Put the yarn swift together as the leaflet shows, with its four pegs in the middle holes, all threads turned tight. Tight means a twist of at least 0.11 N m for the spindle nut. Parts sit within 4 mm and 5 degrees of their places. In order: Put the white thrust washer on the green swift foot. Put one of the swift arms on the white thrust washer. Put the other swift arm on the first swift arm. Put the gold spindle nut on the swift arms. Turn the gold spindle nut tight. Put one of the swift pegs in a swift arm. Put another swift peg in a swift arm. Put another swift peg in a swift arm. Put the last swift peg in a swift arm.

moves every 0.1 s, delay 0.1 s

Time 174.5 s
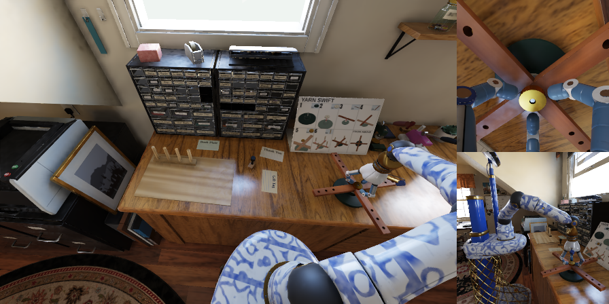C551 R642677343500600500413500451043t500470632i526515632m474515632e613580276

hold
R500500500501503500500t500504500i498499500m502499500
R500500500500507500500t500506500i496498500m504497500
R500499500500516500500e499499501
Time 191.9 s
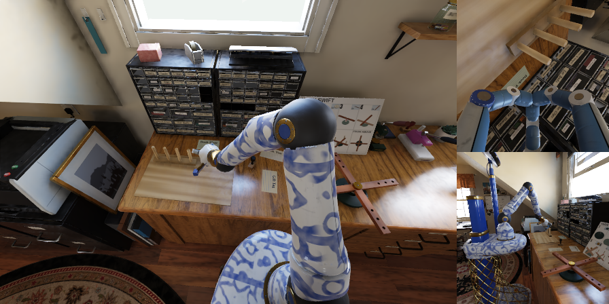C551 R465658380457563565475422558000t500492633i507503634m494503634e525551307

R475504504507497498500
R487502502504498499500
hold
hold
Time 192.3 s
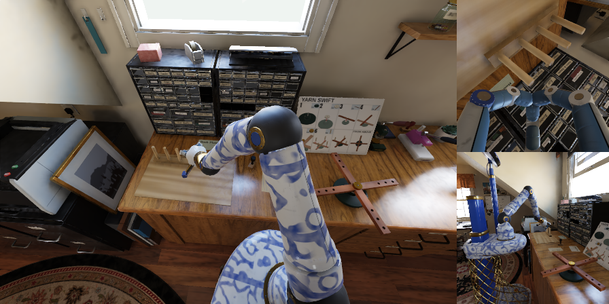C551 R453659382455557568468418548000t500492633i507503634m494503634e516556309

hold
Ri495498500m504498500
Ri507505505m492505505
hold
Ri508505505m492505505
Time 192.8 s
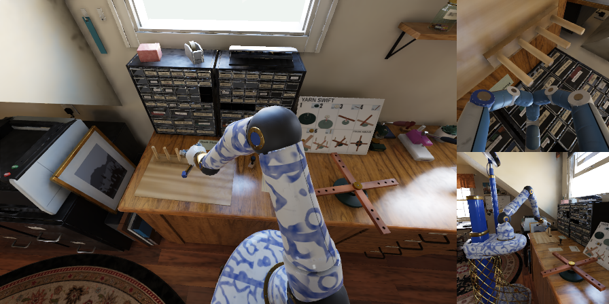C551 R453659382455557569468418548002t500493633i508505637m491505637e516556309

Ri506503504m495503504
Ri504502503m497502503
Ri503502503m497502503
Ri503502503m497502503
Rm497502503
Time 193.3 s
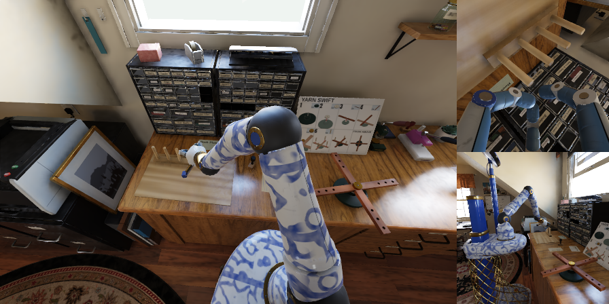C551 R453659382455557569468418548013t500494631i517509643m484510643e516556309

Ri503502502m497502502
Ri503502502m497502502
Ri503502502
R500501501
R500508502
R499516504
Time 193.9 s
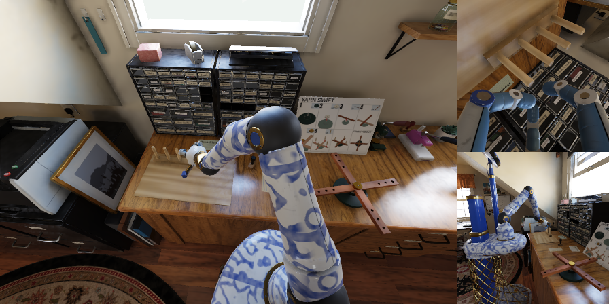C551 R453660382455557569468418548019t500495631i521512646m479512646e516556309

R498519507
R497517508
R496513507
R496510506
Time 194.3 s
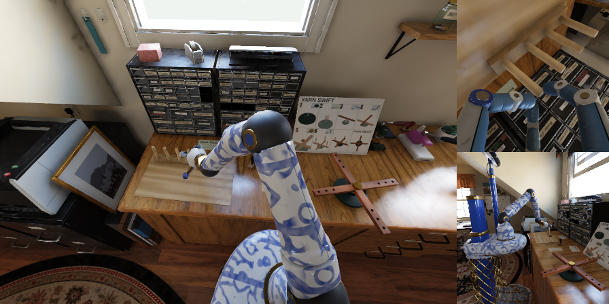C551 R452667385455557568468418548020t500495631i521512646m479512646e515562314

R496508506
R496506507
hold
R499501501
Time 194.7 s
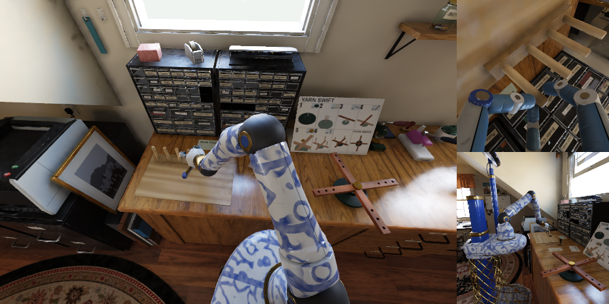C551 R450671388455557568468418548020t500495631i521512646m479512646e513566316

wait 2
Ri496498501m504497501
Ri495497500m505497500
Ri494497499m506496499
Ri493496498m507496498
